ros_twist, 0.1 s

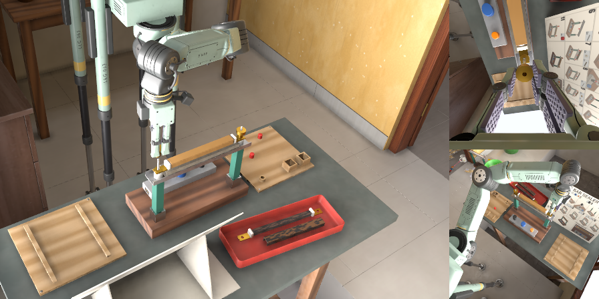R 691 -237 312, 0 0 -100, 99 -15 0, 25. Base. Camera 1525 -690 1166, -58 46 -67, 55 83 10

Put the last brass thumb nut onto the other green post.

twist: {linear: {x: -0.003, y: 0.004, z: -0.020}, angular: {x: 0.00, y: 0.00, z: 0.00}}
gripper: {position: 0.020}
cmd_vel: {linear: {x: 0.000, y: 0.000}, angular: {z: 0.00}}
